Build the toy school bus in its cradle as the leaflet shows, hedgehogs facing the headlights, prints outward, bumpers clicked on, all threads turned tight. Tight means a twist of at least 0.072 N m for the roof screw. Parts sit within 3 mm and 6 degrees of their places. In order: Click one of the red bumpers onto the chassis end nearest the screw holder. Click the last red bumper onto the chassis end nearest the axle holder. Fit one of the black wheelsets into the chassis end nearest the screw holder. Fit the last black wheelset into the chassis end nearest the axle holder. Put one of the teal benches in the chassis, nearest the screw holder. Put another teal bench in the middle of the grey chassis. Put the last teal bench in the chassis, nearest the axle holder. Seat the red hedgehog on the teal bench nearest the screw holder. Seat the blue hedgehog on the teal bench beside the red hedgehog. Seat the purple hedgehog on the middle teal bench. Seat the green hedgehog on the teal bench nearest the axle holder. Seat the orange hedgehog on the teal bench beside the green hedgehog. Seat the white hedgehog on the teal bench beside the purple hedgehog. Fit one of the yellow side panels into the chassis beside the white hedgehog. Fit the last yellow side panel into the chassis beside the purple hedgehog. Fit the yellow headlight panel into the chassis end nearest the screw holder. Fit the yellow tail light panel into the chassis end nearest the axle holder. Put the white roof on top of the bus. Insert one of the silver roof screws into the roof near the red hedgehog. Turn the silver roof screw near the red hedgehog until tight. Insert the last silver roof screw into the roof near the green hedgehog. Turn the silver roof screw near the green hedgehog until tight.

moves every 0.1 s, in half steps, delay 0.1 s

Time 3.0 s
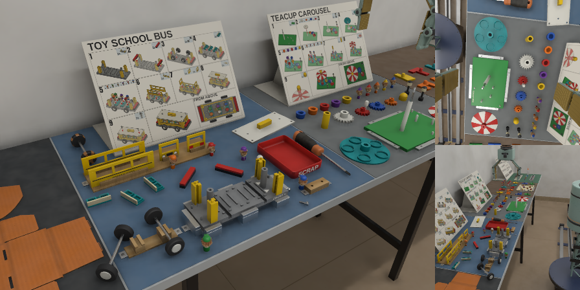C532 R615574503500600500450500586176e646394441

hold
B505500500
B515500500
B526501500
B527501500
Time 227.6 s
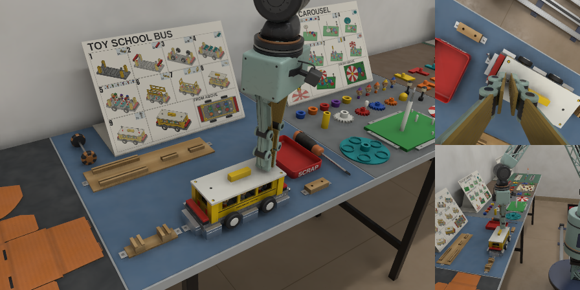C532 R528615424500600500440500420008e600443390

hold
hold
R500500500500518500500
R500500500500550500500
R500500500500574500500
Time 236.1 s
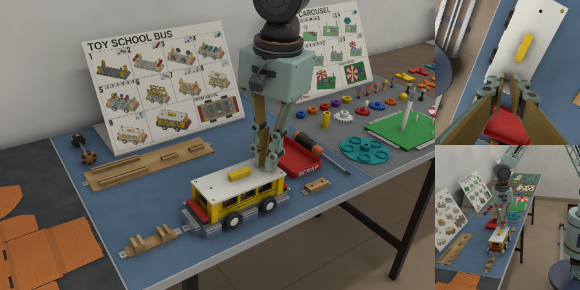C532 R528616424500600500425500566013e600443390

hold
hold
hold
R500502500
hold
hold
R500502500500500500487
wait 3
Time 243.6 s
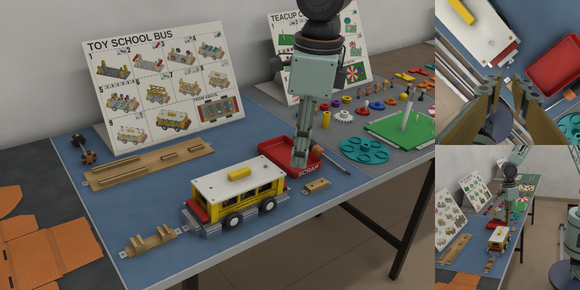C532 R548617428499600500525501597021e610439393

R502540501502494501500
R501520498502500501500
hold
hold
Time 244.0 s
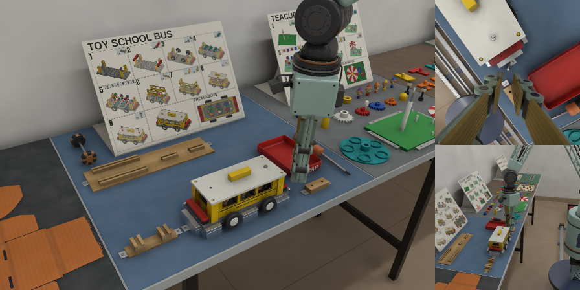C532 R548626429500600500516500599021e604443396

hold
R500512500500500500495
R498522499
R498532499
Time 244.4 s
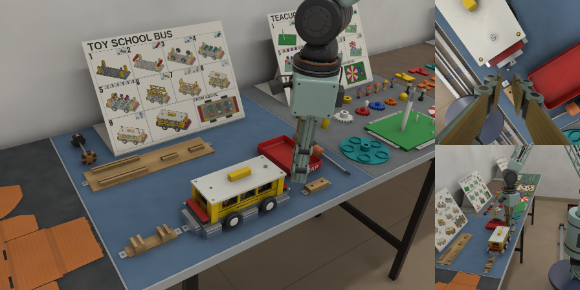C532 R548627429500600500516500599021e604443396

R500530500
R499530502
R497526501
R498520499
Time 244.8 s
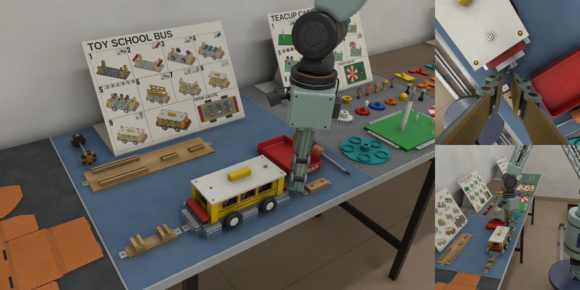C532 R548633429500600500516500599016e599447399

R500514500
R500506500
hold
hold
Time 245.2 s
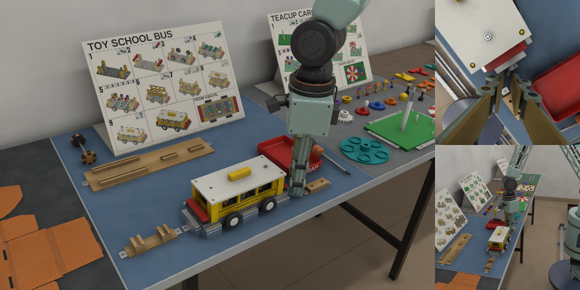C532 R548637429500600500516500599016e597448400

R500500500500500500485
hold
hold
hold
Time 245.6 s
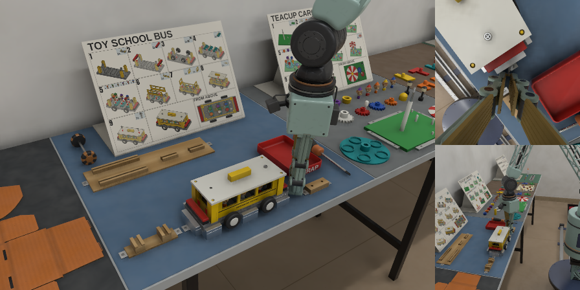C532 R548637429500600500516500599008e597448400

hold
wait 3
R501492498
R503480499
R503464499
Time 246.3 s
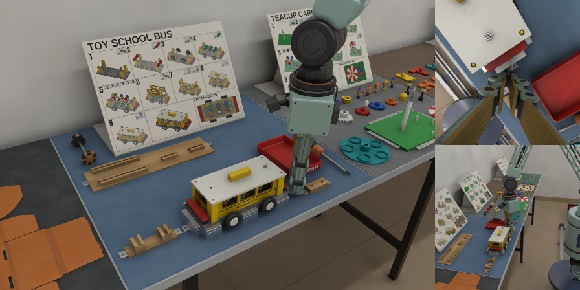C532 R548635428500600500516500599007e597448400

R500452500
R498430499
R496410498503498499500
R483408489515486492500
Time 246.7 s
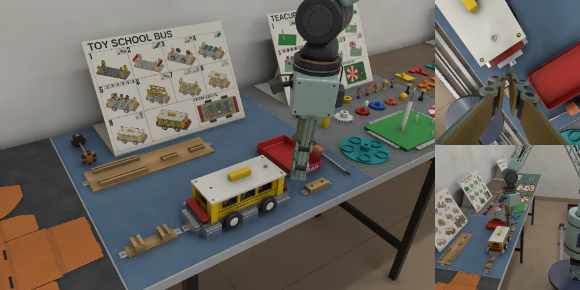C532 R548623428499600501516500599007e605442396

R465420481528472486500
R452446475536464479500
R451472476540464476500
R450492475540464476500
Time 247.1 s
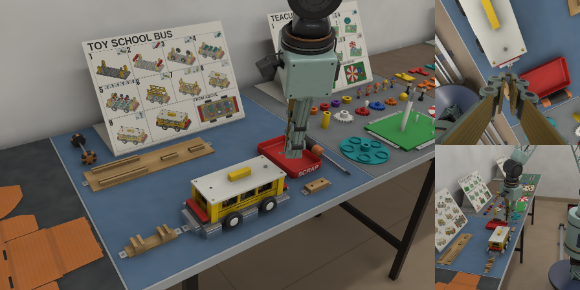C532 R541608424507598520495481598007e609436382

R448498474539462473500
R445500471539460469500
R441502471542460464500
R438500467545462458500
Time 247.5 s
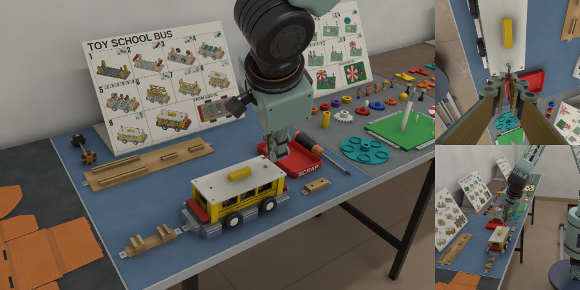C532 R531607419517586547463461584007e594443368

R435500465548462453500
R435500465545464449500
R438502467543468448500
R442502469542472447500
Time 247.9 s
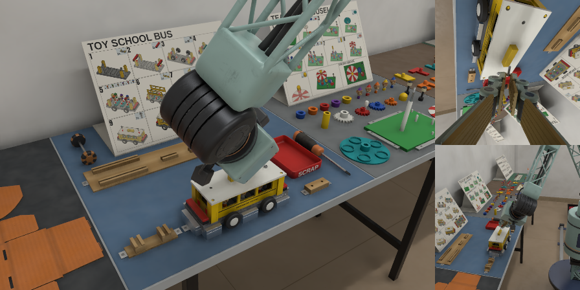C532 R517606412526561575430459558007e571459352

R443502467540476446500
R443502467538482446500
R444504470538484446500
R447512472537486447500
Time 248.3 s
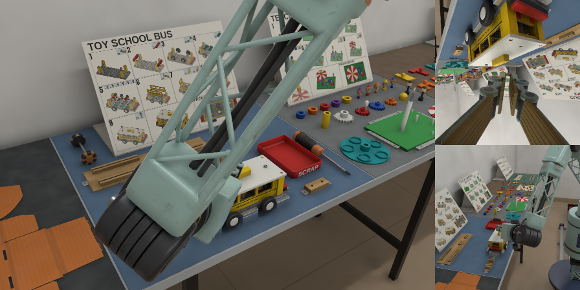C532 R506606405532530590411478539007e551482339

R453522473534490450500
R467530480525494466500
R484532492514496482500
R496522498
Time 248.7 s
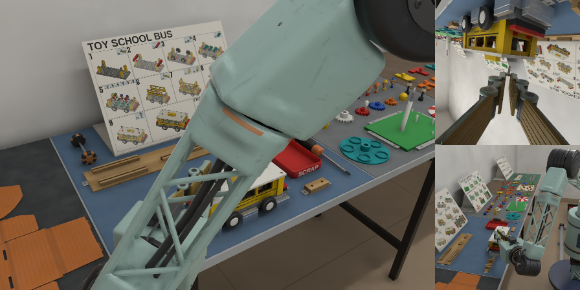C532 R497610401533504594406499533007e536507331

R500512500501496498500
hold
hold
R498504499
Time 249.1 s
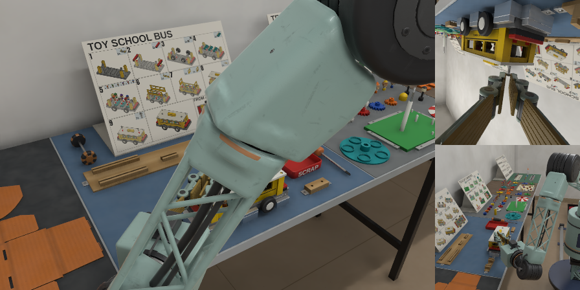C532 R497612401531502595405500531007e534511330

R497510501
R499512502
R500510500
hold
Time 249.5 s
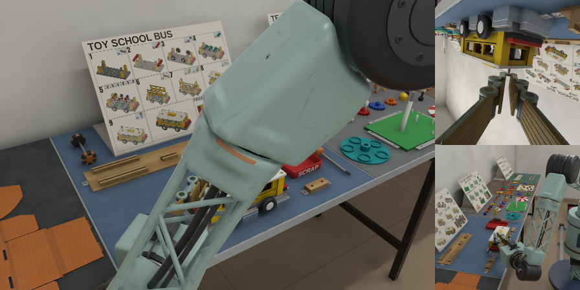C532 R497614401531502595405500531007e534513330

R500506500
hold
hold
R502500501
R501494503
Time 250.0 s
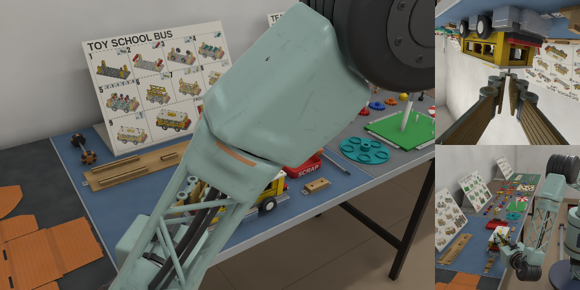C532 R497614401531502595405499531007e533513330

R501496503
R501502503
R500508500
R500508500
